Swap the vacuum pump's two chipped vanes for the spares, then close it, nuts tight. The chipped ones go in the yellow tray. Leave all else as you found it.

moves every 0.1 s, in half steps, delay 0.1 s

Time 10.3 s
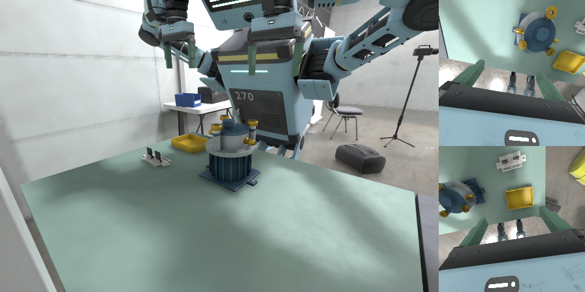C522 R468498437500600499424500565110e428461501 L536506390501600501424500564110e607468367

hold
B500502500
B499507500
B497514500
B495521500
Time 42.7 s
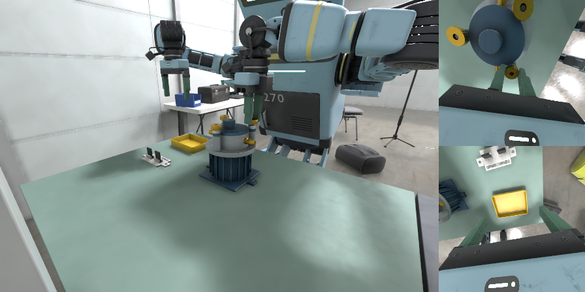C522 R460524447500600499424500565110e446483522 L524537388500600500554500584028e591488350

L505500498501386498500
L505500498501388498500
L505500498503388499500e506486501
L504500500503386499500
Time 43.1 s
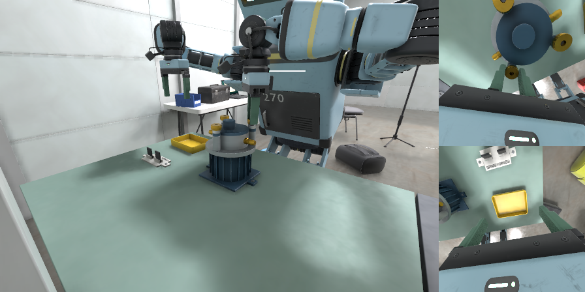C522 R460524447500600499424500565110e446483522 L524537388500600500464500593028e592485351

L504500500503386499500
L504500500503388499500e504486502
L504500502503388499500
L504498502500386500500
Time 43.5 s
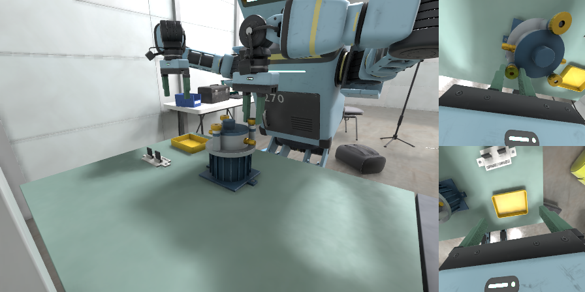C522 R460524447500600499424500565110e446483522 L525537387500600500407500536028e592482351

L504498502502386501500e505482503
L504498502502394501500
L502496501503420499500
L502496501501452498500
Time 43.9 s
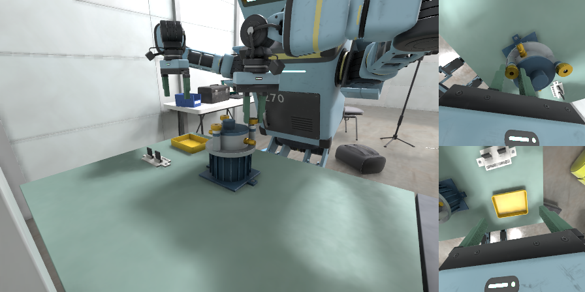C522 R460524447500600499424500565110e446483522 L525536387499600500405499469028e593479352

L501498503500478500500
hold
hold
hold
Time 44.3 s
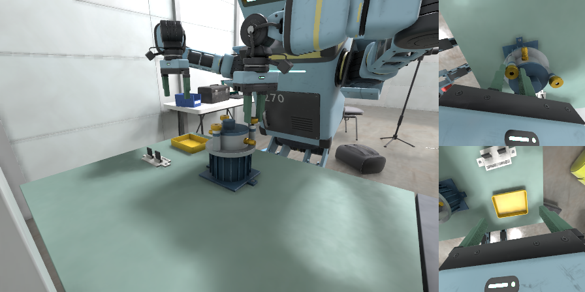C522 R460524447500600499424500565110e446483522 L525536387499600500411500455028e593478352

hold
L502488501
L503476499501502498500e504480504
L504466491500510500500e510480503
L511466479500522500500
L524476452500546500500
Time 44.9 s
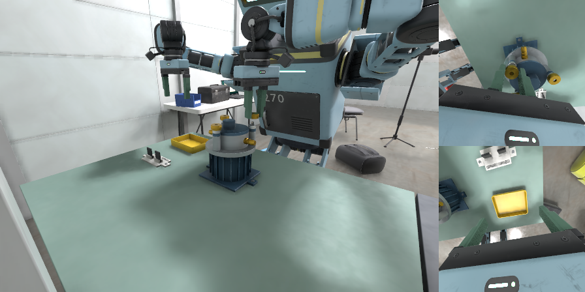C522 R460524447500600499424500565110e446483522 L526531386500600500408500460028e595476352

L534488428498570499500
L540496415498582499500
L542502411498586499500
L540508415500590500500
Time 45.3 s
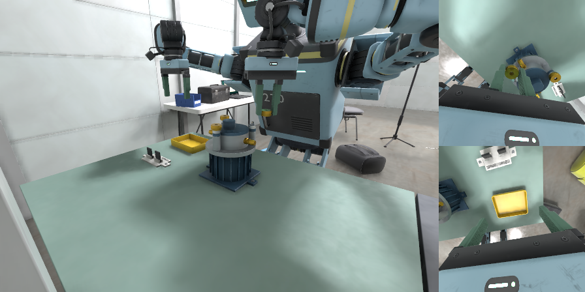C522 R460524447500600499424500565110e446483522 L533528371500600500401500510028e608481347

L538518423500592500500
L533534434497594501500
L526552448497596501500e535534493
L516572463498598499500e523536494
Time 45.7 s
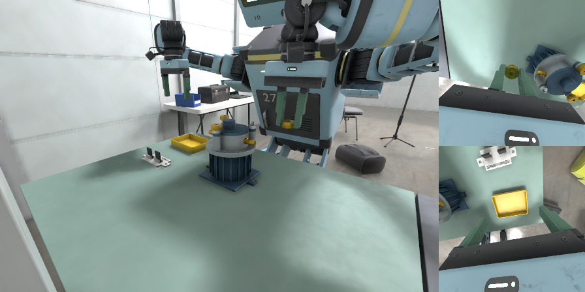C522 R460524447500600499424500565110e446483522 L542536354500600501437500577028e618489344

R500500500 L509588478498598499500e516542495
L505600489498594499500e509558496
L502604496499590502500e508560497
L501602498499568502500e500552500
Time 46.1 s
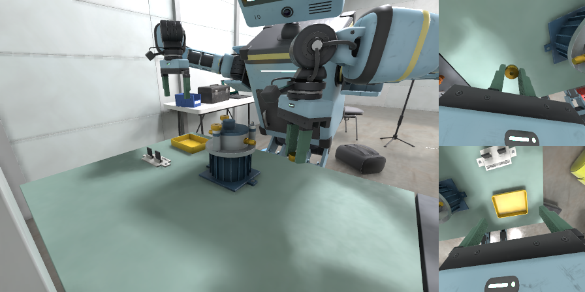C522 R460524447500600499424500565110e446483522 L544557351500600500502500600028e620500343

L498594499499540502500e495542502
L497576501500518500500
L500558500500506500500
L500540500
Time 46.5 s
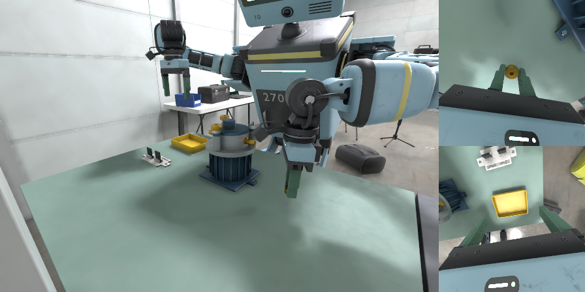C522 R460524447500600499424500565110e446483522 L544573351500600500521500598028e619508344

L500526500
L500514500
hold
hold
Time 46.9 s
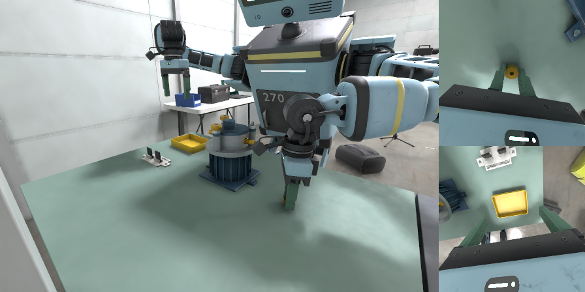C522 R460524447500600499424500565110e446483522 L544578351500600500521500598028e619510344

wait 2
L500500500
L500504500
L500508500
L500510500
L500510500
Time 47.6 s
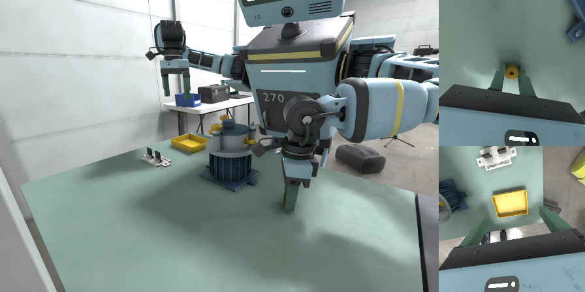C522 R460524447500600499424500565110e446483522 L544579351500600500521500598028e619510344

L500500500
hold
hold
hold
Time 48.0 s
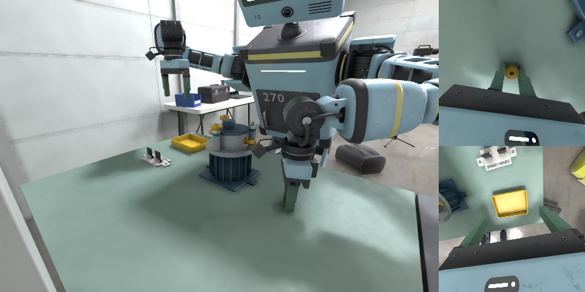C522 R460524447500600499424500565110e446483522 L544579351500600500521500598028e619511344

hold
hold
L500500500500500500510
hold
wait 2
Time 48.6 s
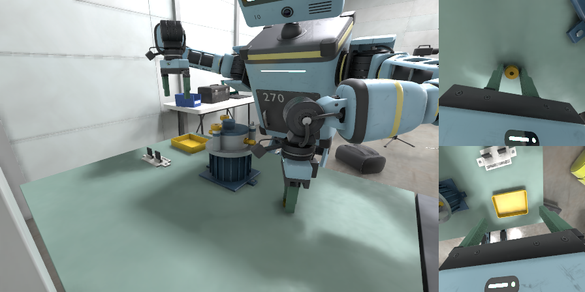C522 R460524447500600499424500565110e446483522 L544579351500600500521500598038e619511344

L500498500
L500490500
L500476500
L500452500
L500430500500506500500
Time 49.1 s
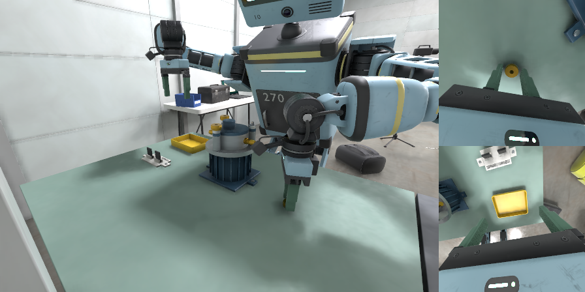C522 R460524447500600499424500565110e446483522 L544575351500600500521500598038e619508344

L501412503500524500500
L501402503498546499500e501452498
L498398504498568499500e498450499
L496400504498584499500e493452501
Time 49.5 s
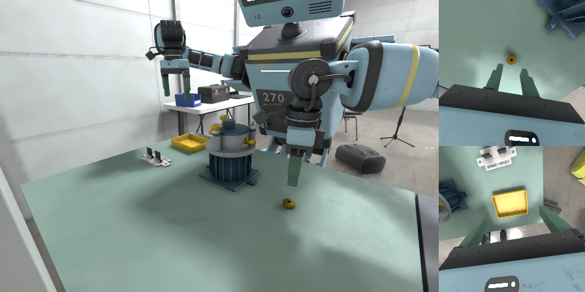C522 R460524447500600499424500565110e446483522 L544556351500600500543500590038e620499343

L492408507498590499500e487458503
L483418512498590499500e480464504
L470434519501592498500e459472506
L457450528501592498500e449478508
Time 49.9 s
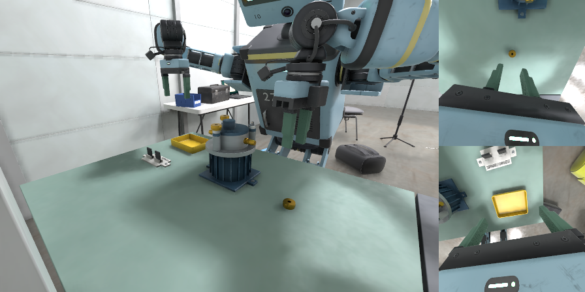C522 R461524447500600499424500565110e446483522 L541537353500600500590500544038e615491344

L442464536498590499500
L429482543498590499500
L419492549499592502500
L416498552499592502500e412498528
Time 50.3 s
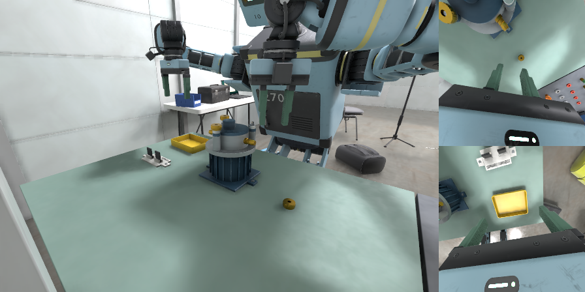C522 R461524447500600499424500565110e446483522 L527530361500600500597500478038e599489347

L413500553500592500500e413496535
L416500552498590499500e412496541
L422498548499582502500e420494543
L434502538499570502500e438496538
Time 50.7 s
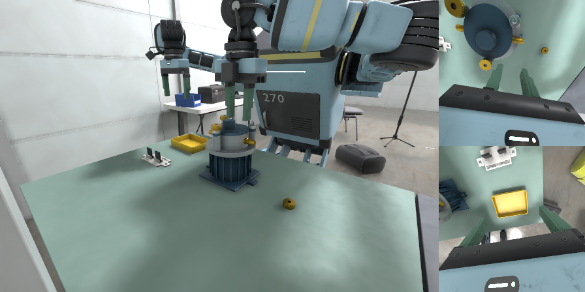C522 R460524447500600499424500565110e446483522 L507530373501600500556500417038e580488356

L453500526499548502500e459496529
L471500517499530502500e473504518
L487500507e489502508
L496500503500504500500
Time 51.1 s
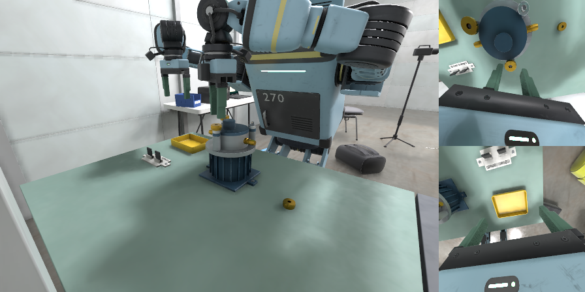C522 R460524447500600499424500565110e446483522 L500530377500600500534500406038e573488361

L500498500
hold
hold
hold
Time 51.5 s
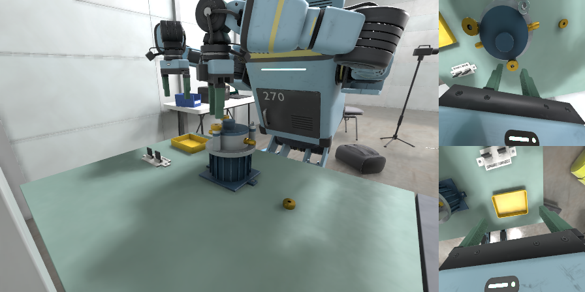C522 R460524447500600499424500565110e446482522 L500530378500600500533500406038e573488361

hold
L501508498500508500500
L501516498500516500500
L499526497500520500500
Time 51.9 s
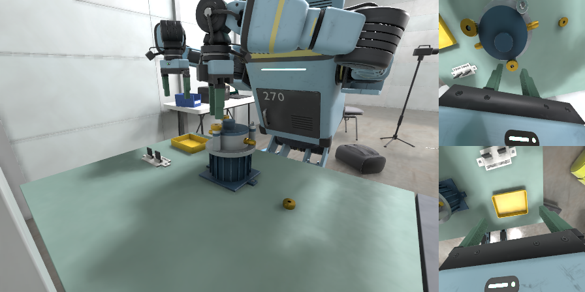C522 R460524447500600499424500565110e446482522 L500532377500600500526500403038e574489360

L498532499500518500500
L500532500500510500500
L500524500
hold
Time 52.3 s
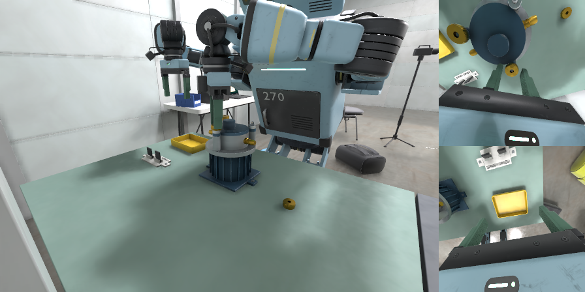C522 R460524447500600499424500565110e446482522 L500538377500600500520500402038e574493360

hold
L500500500
L500500500500500500484
hold
hold
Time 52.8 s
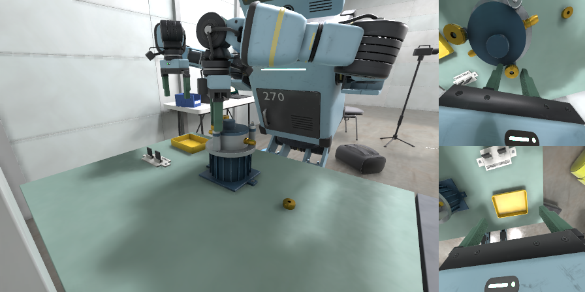C522 R460524447500600499424500565110e446482522 L500538377500600500520500402028e574493360

hold
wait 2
L500500500500488500490
L500500500500468500500
L500500500502434501500e503494499
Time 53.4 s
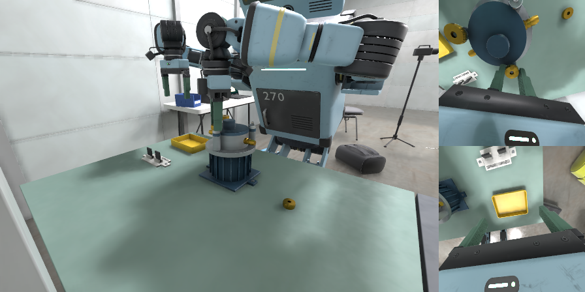C522 R460524447500600499424500565110e446482522 L500538377500600500526500403028e574493360

L500500500502404501500
L500500500502392501500
L500500500502388501500
L500500500502388501500e501498498
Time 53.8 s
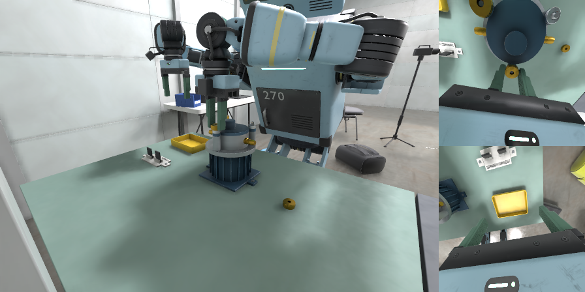C522 R460524447500600499424500565110e447482522 L500538377500600499587499451028e574493360

L500500500502388501500
L500500500502388501500
L500500500502388501500e503494499
L500500500502390501500
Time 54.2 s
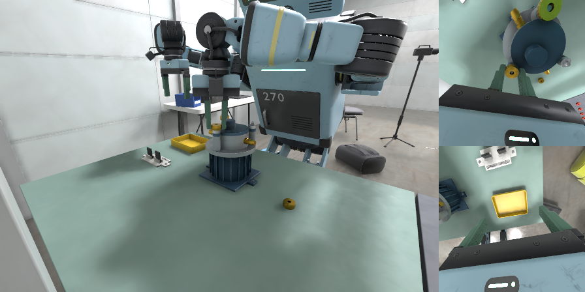C522 R460524447500600499424500565110e446482522 L500538377500600500595500532028e574492360

L500500500502388501500
L500500500500388500500e499494502
L500500500500388500500
L500500500503388499500
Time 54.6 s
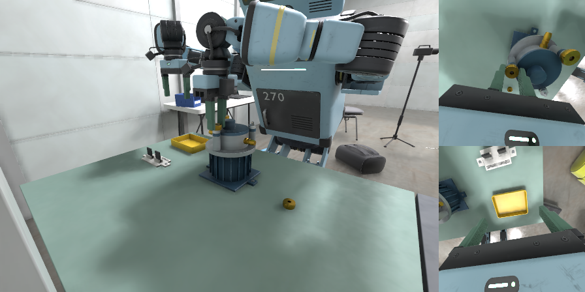C522 R460524447500600499424500565110e447482522 L500538377500600499550500587028e574491360

L500500500503388499500
L500500500502388501500e504496497
L500500500502388501500
L500500500503388499500
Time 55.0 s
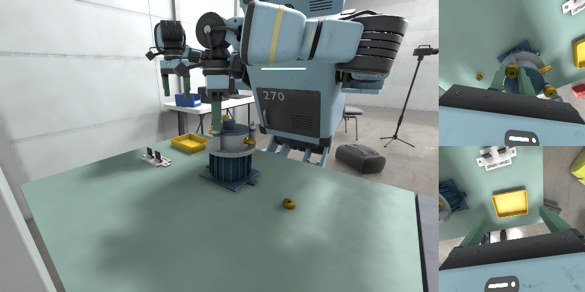C522 R460524447500600499424500565110e446483522 L500538377500600499469501595028e574490360

L500500500503390499500e502492501
L500500500502388501500
L500500500502388501500
L500500500502388501500
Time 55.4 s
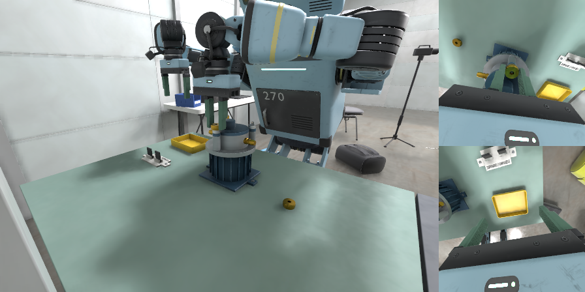C522 R460524447500600499424500565110e446482522 L500538377501600500409501541028e574490360

L500500500502388501500e503492499
L500500500502388501500
L500500500502394501500
L500500500500422500500
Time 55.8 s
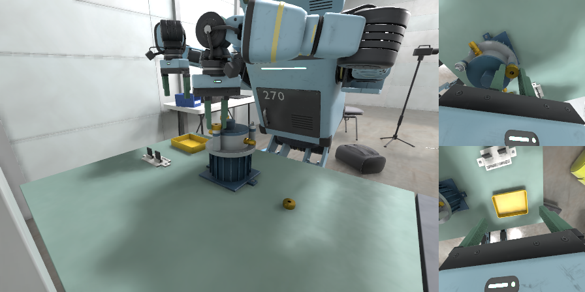C522 R460524447500600499424500565110e447482522 L500538377500600501412500452028e574489360

L500500500500452500500
L500500500500478500500
hold
hold
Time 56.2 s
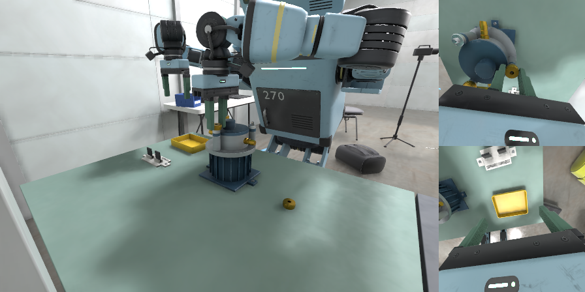C522 R460524447500600499424500565110e447482522 L500538377500600500425500434028e574489360

L500500500500514500510
L500500500500532500500e503496499
L500500500500564500500
L500500500499594502500
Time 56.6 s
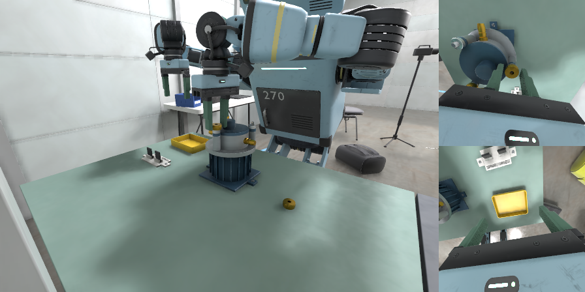C522 R460524447500600499424500565110e446482522 L500538377500600501415500448038e574489360

L500498500499610502500e500500500
L502500501498612499500
L500500500498612499500
L500502500498612499500
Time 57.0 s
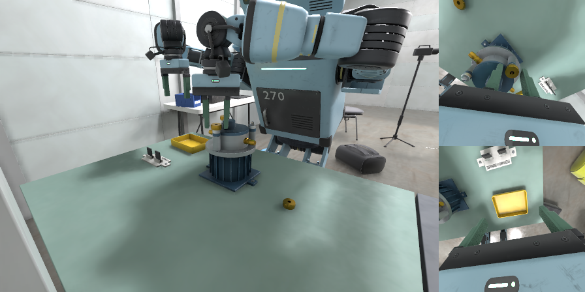C522 R460524447500600499424500565110e447482522 L500538377501600500406500535038e574490360

L498500499499612502500e501502498
L500500500500610500500
L500500500498610499500
L499496502499612502500e500500500
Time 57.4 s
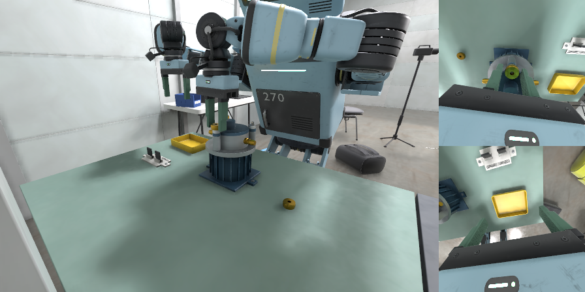C522 R460524447499600499424500565110e446483522 L500538377500600500463500593038e574491360

L500502500500612500500
L501500498498612499500
L500502500497612501500e500500500
L500500500499612502500
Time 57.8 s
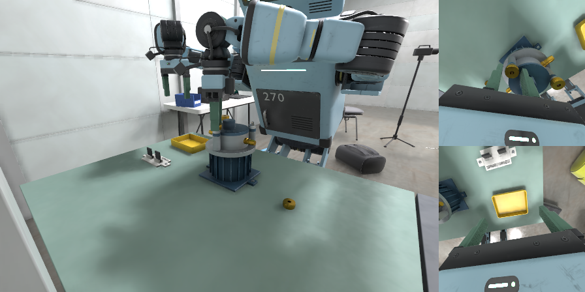C522 R460524447500600499424500565110e446482522 L500538377500600500544500590038e574491360

L500500500500612500500
L500502500498610499500e500504500
L500500500497610501500
L500498500497612501500e503498499
